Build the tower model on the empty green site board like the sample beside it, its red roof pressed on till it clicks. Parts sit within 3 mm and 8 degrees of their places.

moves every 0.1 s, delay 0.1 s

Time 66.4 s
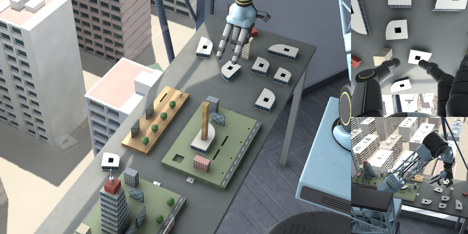C546 R564834673502600494449496414043t500466676i530623659m500532678r470625657e624689615

R522500543501501504500
R516500530501501503500
R508500516
R503500506501500501500
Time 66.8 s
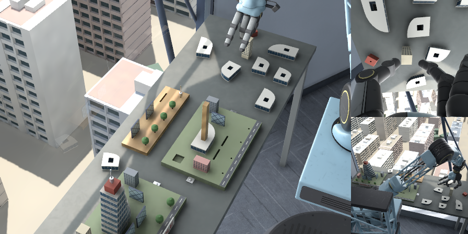C546 R571834686497600495448494415043t500466676i530623659m500532678r470625657e631694619

hold
hold
hold
hold
hold
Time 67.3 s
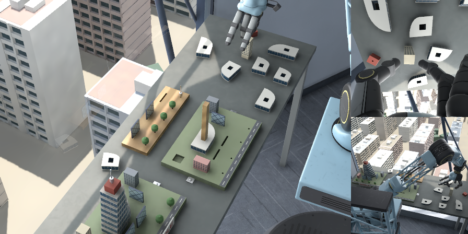C546 R571834687497600495448494414043t500466676i530623659m500532678r470625657e632694620

R499500499
R498501498500500499500
R498503499
R499507499
R500512500
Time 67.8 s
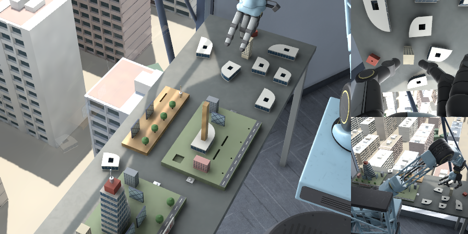C546 R571834686497600495448495414043t500466676i530623659m500532678r470625657e631694620

R500515500
R500516500
R500515499t500501500i500502498m500498500
R500511499501500500500t500505500m500495500
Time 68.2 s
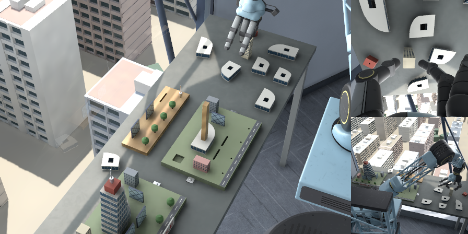C546 R571840687497600495448495415043t500466676i530623659m500532678r470625657e630697622

R500505500t500508500m500491500
Rt500511500m500489500
Rt500501500m500498500
R500500500t500504499i500501499m500494498r500497502
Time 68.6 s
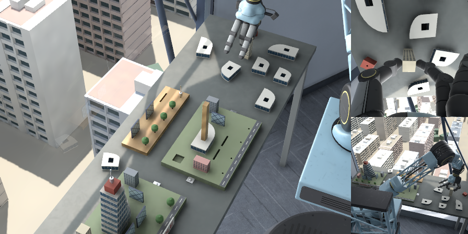C546 R571843686497600496448495414029t500472676i530622660m500524678r470625657e629698623

Rt500506498i500498502m500490496r500493506
Rt500508498i500493505m500488496r500493506
Ri500492507m500490497r500492506
Ri500492506m500489497r500492506
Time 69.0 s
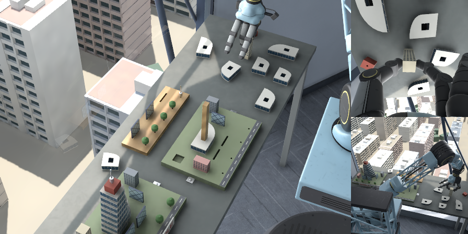C546 R571843687497600496448495414026t500473676i530618663m500522677r470619661e629699623

Rt500507498i500496503r500492506
Ri500496503r500492505
Rr500492505
Rr500492505
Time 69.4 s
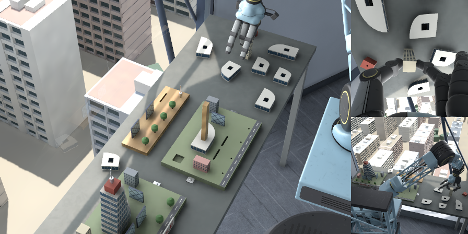C546 R571843687497600496448495414025t500474676i530610669m500522678r470610668e629699623

Rr500492505
R500495500r500492504
R500488499
R498472496
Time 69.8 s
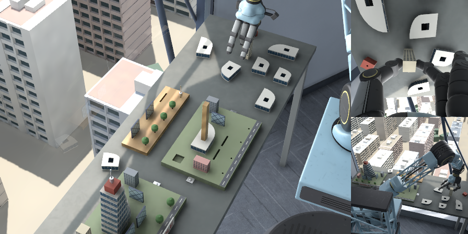C546 R571842687497600496448495414025t500474676i530608670m500522678r470600674e629698622

R495457491r500497501
R488447477
R482444464
R477444454499499500500
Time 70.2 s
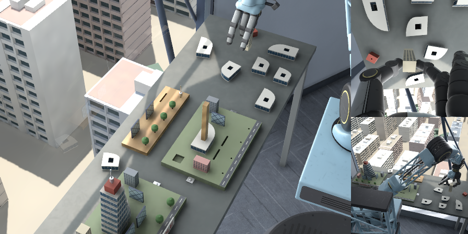C546 R569827682497600496448496415025t500474676i530608670m500522678r470595676e630688615

R474445451e498462459
R474457449499499500500e496468463
R474471448499499500500
R474485448
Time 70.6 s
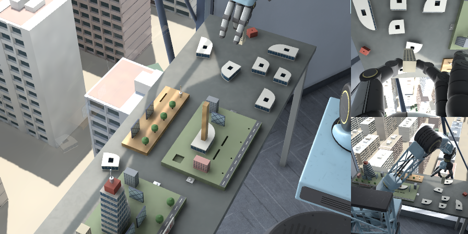C546 R559806663497600497449496414025t500474676i530608670m500522678r470595676e629672598

R473494449499499500500
R474499449499499500500
R474500449
R474500449499499500500
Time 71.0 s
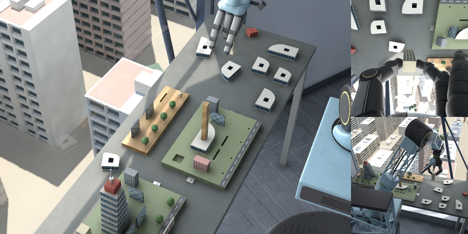C546 R549802642497600496450496413025t500474676i530608670m500522678r470595676e624665587

R475500449
R474500449499499500500
R475500449
R474499449499498501500e489494486
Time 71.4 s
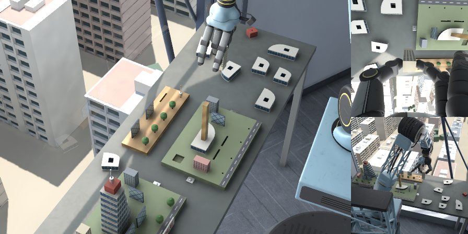C546 R538803621498600496451495413025t500474676i530608670m500522678r470595676e618661579

R474499449e489495487
R475500450
R474500450500499500500
R474502449
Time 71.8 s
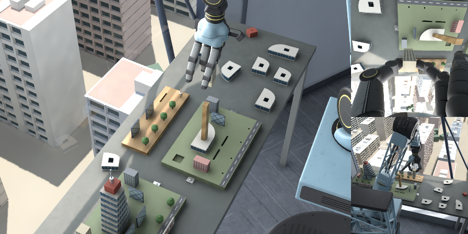C546 R528802600497600495453495412025t500474676i530608670m500522678r470595676e612658573

R475506449
R476518451499499500500
R477531453e470514512
R478539457e464518515
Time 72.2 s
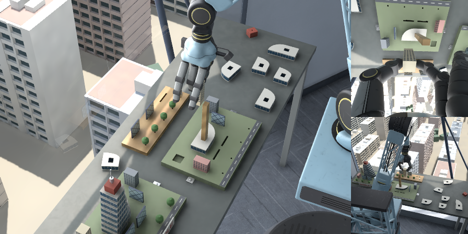C546 R518806579498600496454495411025t500474676i530608670m500522678r470595676e603658568

R479542459e459519510
R480544459e455521508
R480547458e454529516
R481544461e457532518
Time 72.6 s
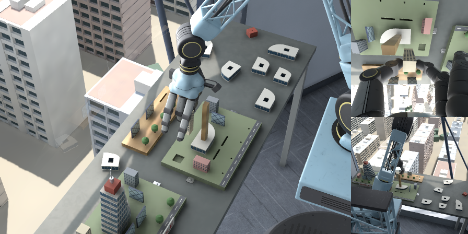C546 R508825560498600495454495411025t500474676i530608670m500522678r470595676e581670575

R486532471e467522507
R492517484
R498505494
hold
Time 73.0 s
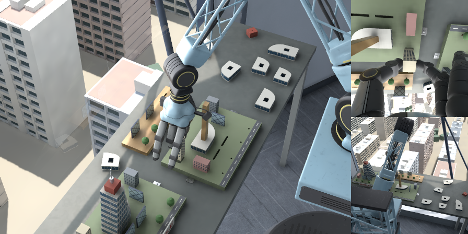C546 R503836550498600495454495411025t500474676i530608670m500522678r470595676e572676576

hold
hold
R500501500
R500502500501499500500
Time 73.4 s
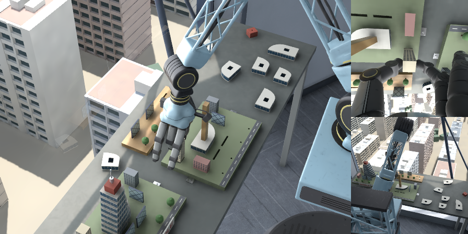C546 R503837549497600495454494411025t500474676i530608670m500522678r470595676e572676576

R500504500
R500505500
R500505500
R500503500
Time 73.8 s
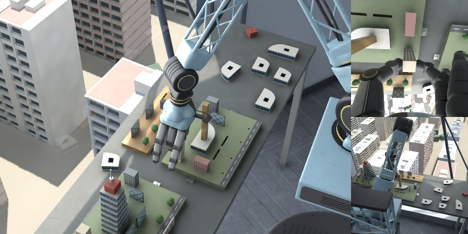C546 R503838549497600496455495411025t500474676i530608670m500522678r470595676e570677576

hold
hold
hold
R500501500
R500503500t500506498m500492498
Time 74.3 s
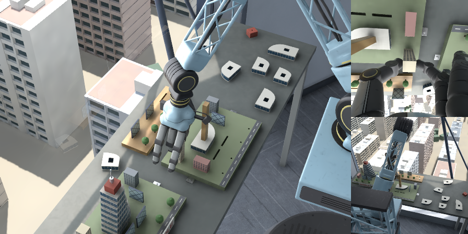C546 R503839549497600496455495411025t500474676i530608670m500522678r470595676e569677576

R500504500t500502499m500497499
R500504500t500499500m500501500
hold
Rt500499500
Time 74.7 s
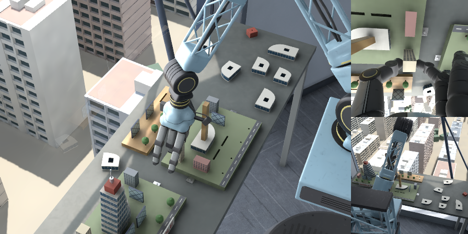C546 R503840549497600496455495411027t500473676i530608670m500523678r470595676e568678576

Rt500499500m500501500
Rt500496500m500503500
Rt500493500i500505496m500507500r500510495
Rt500494500i500511492r500519489
Rt500497500r500520488
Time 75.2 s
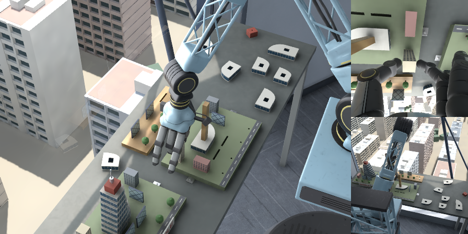C546 R503841549497600496455495411037t500468676i530609670m500528678r470600674e568678576

R500499500i500508494r500518488
R500495500i500505496r500512491
R500488501i500505496r500508494
R498480502500499500500i500505496
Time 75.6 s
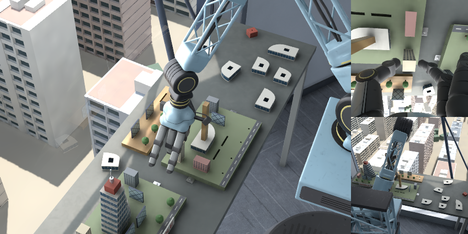C546 R503839549497600496455495411042t500466676i530618663m500531678r470621660e569678576

R494475504499497499500i500505495r500502498
R484481509498492497500i500504496
R475491515497487495500t500502500m500498500r500501499
R468499518497484494500m500497499r500503498
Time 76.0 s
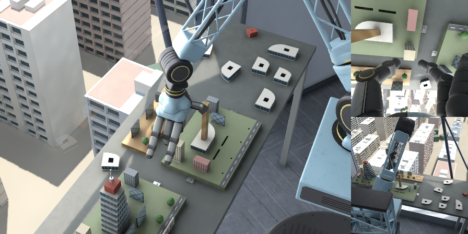C546 R499831552500600494462495408042t500466676i530620661m500531678r470621660e574676578

R466502519497483493500t500505499i500502498m500492498r500501499
R466507519498483493500t500501500i500505496m500499500r500502498
R466514519499483493500i500503497r500502498
R467523518500484494500i500505496m500503501e467545515
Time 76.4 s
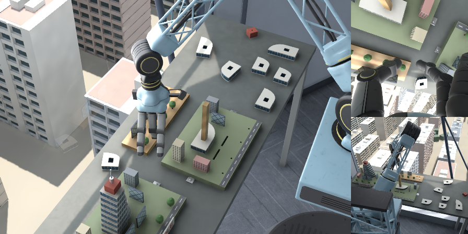C546 R486832560512599492484494401034t500469675i530620661m500527677r470623658e566689589

R471528516500485495500i500505496e467545511
R479525512500489496500
R489515507500494498500i500503497
R496506502501498500500
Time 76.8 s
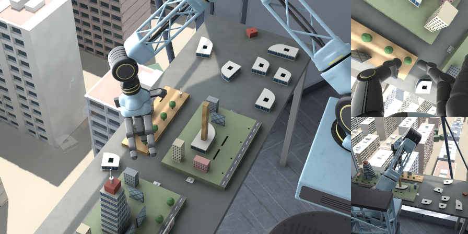C546 R475842566521598494502493400037t500469676i530624658m500529678r470625657e553707594

hold
hold
hold
R500500499
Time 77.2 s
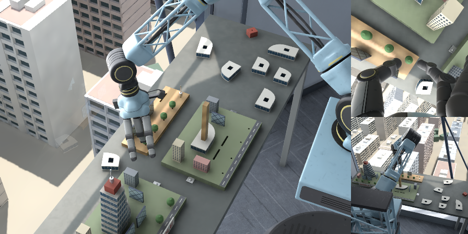C546 R475843566520598495503494400037t500469676i530625657m500529678r470625657e552708593

hold
R500503498
R501506499
R501512500
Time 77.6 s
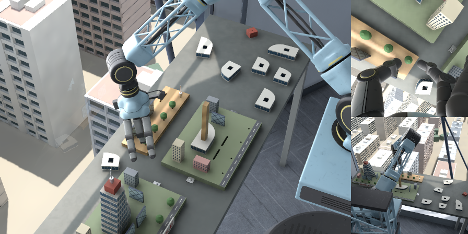C546 R475844565520598495503494400037t500469676i530625657m500529678r470625657e551708593

R500515500
R500517500
R500515499t500501500m500499500
R500510500t500505500m500495500
